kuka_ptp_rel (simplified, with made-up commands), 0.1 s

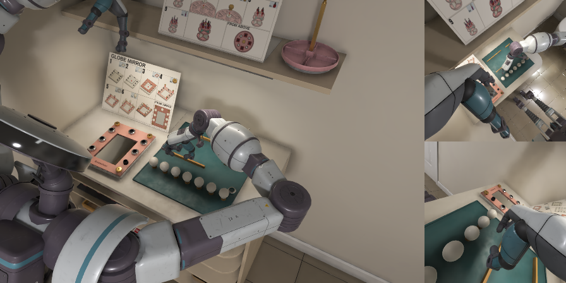R joints 113 45 -84 107 109 -62 -46, 647 -42 64, 1 1 -100, -19 98 1, 24, tips 24 27 134, 25 89 136, 9 54 93. L joints 162 39 -88 82 132 -115 45, 574 154 588, -68 0 -74, -71 27 65, 119, tips 21 14 152, 30 -130 154, 6 -130 154. Torso joints 356. Base. Camera -89 -512 1017, 65 28 -70, 42 -91 3

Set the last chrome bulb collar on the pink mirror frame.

R: PTP_REL {A1 -0.37, A2 2.44, A3 0.41, A4 0.44, A5 0.52, A6 -0.47, A7 -1.40}
